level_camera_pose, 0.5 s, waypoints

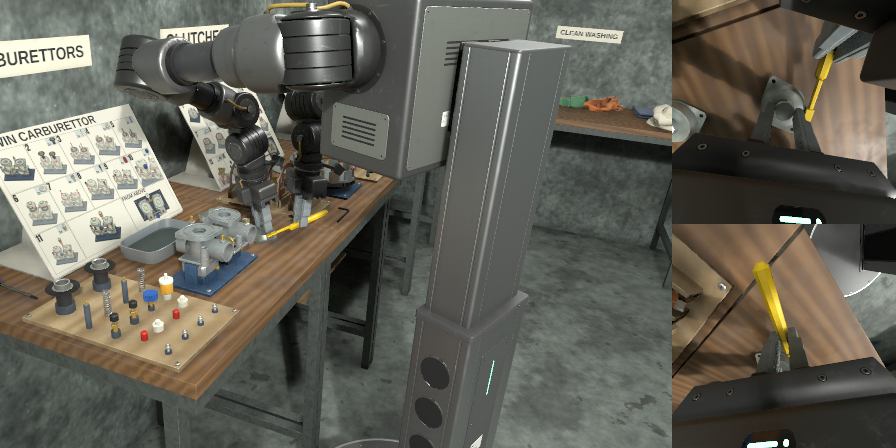R -53 540 1257, -8 99 -7, 64 0 -77, 13. L -141 542 1228, 17 98 14, 63 1 -77, 27. Base. Camera 1428, 3 40 92, 100 -6 0
R487635564492599493564500423013 L465636557517598514563501423027 B500500500

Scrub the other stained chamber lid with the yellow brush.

R487635564492599494563500422000 L465636557517598514563500422000
